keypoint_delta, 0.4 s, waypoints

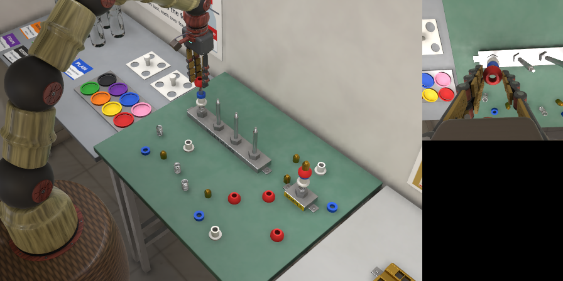R -62 1022 1243, 0 100 0, 64 0 -77, 36. Base. Camera 1203, -2 73 69, 100 3 0

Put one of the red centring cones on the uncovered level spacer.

R501511499521499472476499527 B500500500
